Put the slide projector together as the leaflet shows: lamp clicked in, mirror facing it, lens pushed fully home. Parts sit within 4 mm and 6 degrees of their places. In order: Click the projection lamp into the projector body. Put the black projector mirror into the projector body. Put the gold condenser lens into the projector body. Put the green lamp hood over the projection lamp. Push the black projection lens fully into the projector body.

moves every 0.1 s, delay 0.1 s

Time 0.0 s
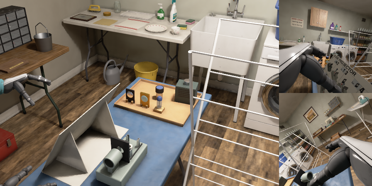C531 R427657397560518578579502439096t515488623i521606624m504606625e312647347 L405637489583554486465530411096t515512623i521394624m504394625e296652499

hold
R500494500
R500486500
R500476500
R500467500
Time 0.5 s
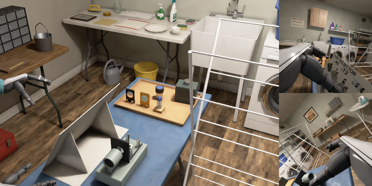C531 R427653397560518578579502439096t515488623i521606624m504606625e313646346 L405637489583554486465530411096t515512623i521394624m504394625e296652499

R500466500
R500472500
R500482500e509499490
hold
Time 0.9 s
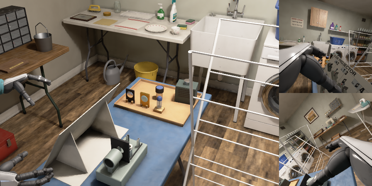C531 R427641397560518578579502439096t515488623i521606624m504606625e317646340 L405637489583554486465530411096t515512623i521394624m504394625e296652499

R500498500
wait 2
B500501500
B502508500
B506519501
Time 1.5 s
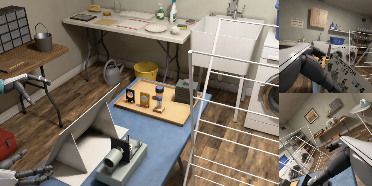C531 R427640397560518578579502439096t515488623i521606624m504606625e318645338 L405637489583554486465530411096t515512623i521394624m504394625e296652499

B510532501
B514543502
B516552502
B518557502
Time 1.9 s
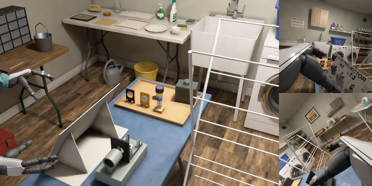C531 R428640410560518578579502439096t515488623i521606624m504606625e319645351 L405637502583554486466530411096t515512623i521394624m504394625e296652512

B518559502
B518558503
B517554503
B515547502
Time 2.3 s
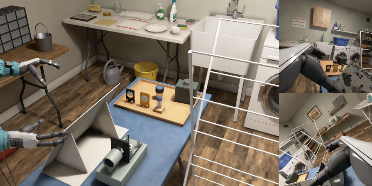C531 R429640438559518579580502440096t515488623i521606624m504606625e321645378 L406637530583554487466530411096t515512623i521394624m504394625e297652539

B511537501
B508526501
B504514500
B503505500
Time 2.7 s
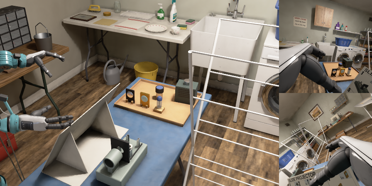C531 R430640457559518579580502440096t515488623i521606624m504606625e322645396 L406637549583554487467529410096t515512623i521394624m504394625e297652557

B506505500
B511511501
B518519501
B524526501
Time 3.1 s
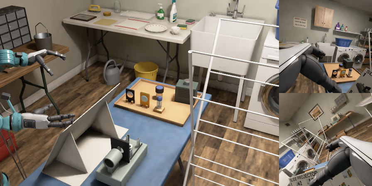C531 R432640460559517579580502440096t515488623i521606624m504606625e324645400 L408637551583554487467530411096t515512623i521394624m504394625e299652561

B530532501
B535537501
B539540501
B541544501
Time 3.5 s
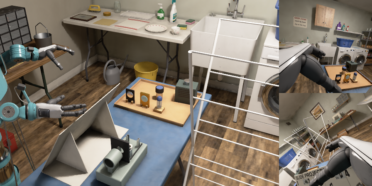C531 R441640477558517579580502440096t515488623i521606624m504606625e333645416 L416637568583554488467530410096t515512623i521394624m504394625e308652577

B544547502
B546549502
B547549502
B547549502
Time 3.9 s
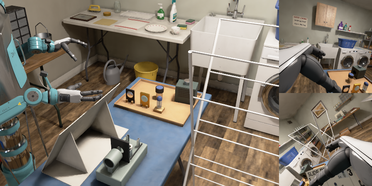C531 R454640502558518580581502441096t515488623i521606624m504606625e346645441 L429637593583554488468530410096t515512623i521394624m504394625e320652601

B547549501
B546548501
B543545502
B540542502
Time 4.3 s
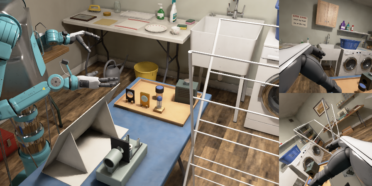C531 R468640529558518580581502441096t515488623i521606624m504606625e361645467 L443637620583554488468530410096t515512623i521394624m504394625e334652628

B536538501
B532533501
B527528501
B521522501
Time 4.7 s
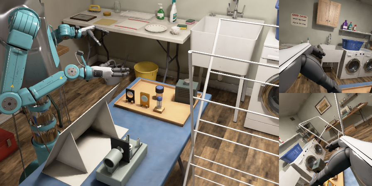C531 R480640551557518580581502441096t515488623i521606624m504606625e372645488 L454637642583554489468530410096t515512623i521394624m504394625e345652648

B515516500
B509510500
hold
hold
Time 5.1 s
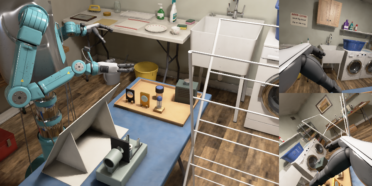C531 R484640560557518580581502442096t515488623i521606624m504606625e377645498 L459637651583554489468530410096t515512623i521394624m504394625e350652658

hold
hold
hold
hold
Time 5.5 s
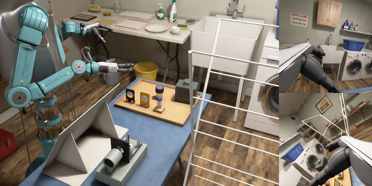C531 R484640560557518580581502442096t515488623i521606624m504606625e377645497 L459637651583554489469530410096t515512623i521394624m504394625e350652657

Ri499500500m500491500
Ri497500500m500470494
Ri495500500m501448474
Ri495500500m502451454
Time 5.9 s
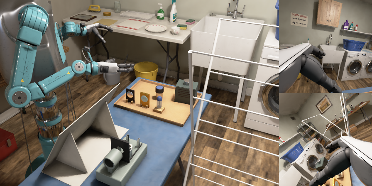C531 R484640560557518580581502442096t515488623i520606624m504593624e377645498 L459637651583554489469530410096t515512623i521394624m504394625e350652658

Rm501472458
hold
hold
hold
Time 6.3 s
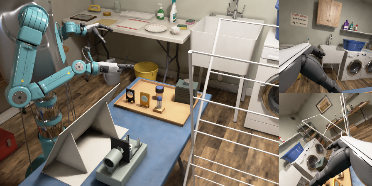C531 R484640560557518580581502442072t515488623i515605624m506544576e377645498 L459637651583554489469530410096t515512623i521394624m504394625e350652658

hold
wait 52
R511504503498501502500t500503501i500491502
R523509506496503504500t500508502i500486502
R528515507494504507500t500511501i500484501
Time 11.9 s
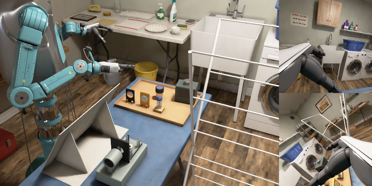C531 R487641561558520579580503441067t515489624i515600625m506544575e379646498 L459637651583554489469530410096t515512623i521394624m504394625e350652658

R526520506491506509500t500512500i500489500
R520524504489507511500t500510500i500489500e526509516
R516527503488508512500t500511500i500489500e523508518
R519528504488508513500t500512500i500496500e526508523
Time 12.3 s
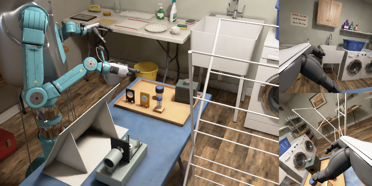C531 R497650563560537570574505433044t515504625i515583626m506544575e391651504 L459637651583554489469530410096t515512623i521394624m504394625e350652658

R525529506488508513500t500510500i500495500e531507529
R530529507488508513500t500500499e538504528
R531529508488509513500t500509499i501485498m501500498e546499521
R531529508488509513500t500502500i500499500m501500500e551493517
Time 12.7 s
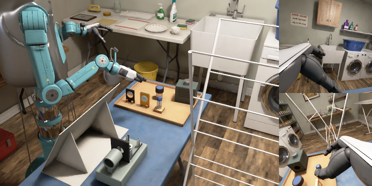C531 R508664564559559555565506424032t515513624i515576626m506544575e404653514 L459637651583554489469530410096t515512623i521394624m504394625e350652658

R531528507487508513500i500501500e550490520
R531528507487508514500t500500501i500506500m500500501e549486523
R531529508488508513500t500501500i500503500e549482524
R529530506490507511500e543480524
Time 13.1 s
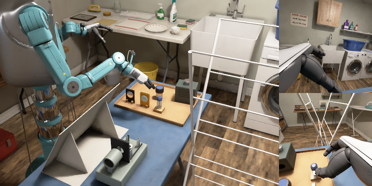C531 R521676567551578536554503416028t515516625i516575625m507544574e425650523 L459637651583554489469530410096t515512623i521394624m504394625e350652658

R524531505492506509500e532482526
R516527504495503506500
R508522504498501503500
R503513501
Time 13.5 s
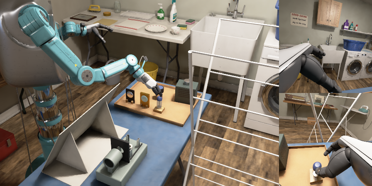C531 R530689569544587524548500412027t515517624i515576625m507544574e439642533 L459637651583554489469530410096t515512623i521394624m504394625e350652658

hold
hold
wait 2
R502506501499501500500
R503512503
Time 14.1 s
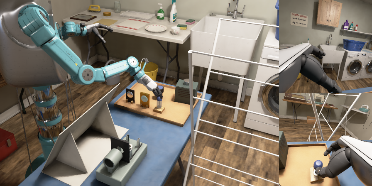C531 R530691569544587524548501412027t515517624i515576625m507544574e440642534 L459637651583554489469530410096t515512623i521394624m504394625e350652658

R504517504
R504519503
R504516502
R503512502
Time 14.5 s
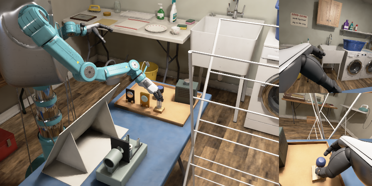C531 R532697570544587523547500412027t515517624i515576625m507544574e442640539 L459637651583554489469530410096t515512623i521394624m504394625e350652658

R502506502
R500502500
hold
Rt500503500i500498500
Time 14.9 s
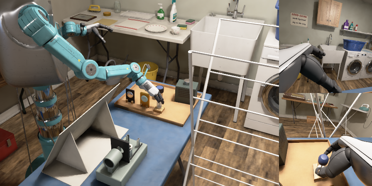C531 R533700571544587523547500412027t515517624i515576625m507544574e443639541 L459637651583554489469530410096t515512623i521394624m504394625e350652658

Rt500505500i500495500
hold
Rt500504500i500495500
Rt500504500i500495500
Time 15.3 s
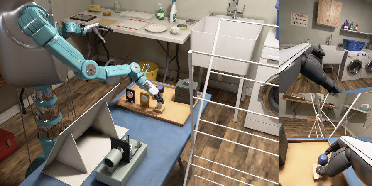C531 R532700570544587523547500412022t516521624i516572625m507544574e443639541 L459637651583554489469530410096t515512623i521394624m504394625e350652658

Rt500504500i500495500
Rt499504500i499495500
Rt499504500i499495500
Rt500505499i501495499
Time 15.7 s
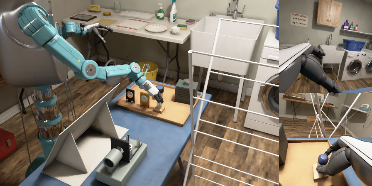C531 R532700570544587523547500412015t516525625i515567626m507544574e443639541 L459637651583554489469530410096t515512623i521394624m504394625e350652658

Rt501515496i502486496m500500497
Rt503524492i504478491
Rt503525491i504476490m500500497
R500499500t502526491i504475490m500500497
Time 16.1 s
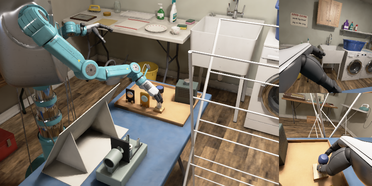C531 R532700570544587523547500412013t515527624i515566625m507544572e443639541 L459637651583554489469530410096t515512623i521394624m504394625e350652658

R500492500m500500497
R500484500i504475491m500500497
R500479500m500500497
R500480501
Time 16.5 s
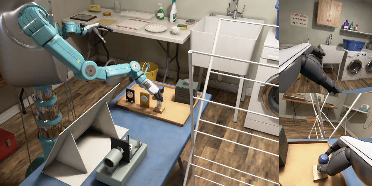C531 R532697570544587523547500412012t515527624i515565625m507544569e442639539 L459637651583554489469530410096t515512623i521394624m504394625e350652658

R501487500m500500497
hold
Rm500500497
R500500501500500499500
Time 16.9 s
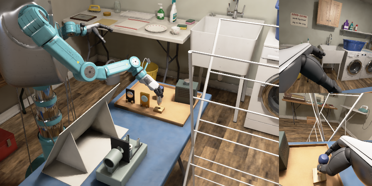C531 R533692570544587523547500412012t515527624i515565625m507544565e442640538 L459637651583554489469530410096t515512623i521394624m504394625e350652658

hold
Rm500501499
hold
hold
Re497502504
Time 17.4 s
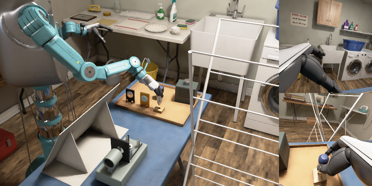C531 R533692571545587523547499412013t515527624i515565625m507545563e442640538 L459637651583554489469530410096t515512623i521394624m504394625e350652658

hold
hold
hold
R497490494500499500500
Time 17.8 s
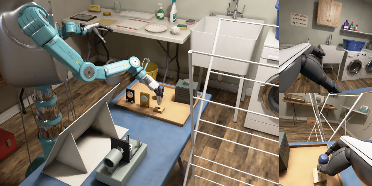C531 R533692571545587523547499412013t515527624i515565625m507545563e441640539 L459637651583554489469530410096t515512623i521394624m504394625e350652658

R494478486500497500500
R491467476500494500500e492509462
R488463469500492500500e492507453
R484464463500490500500e489504448
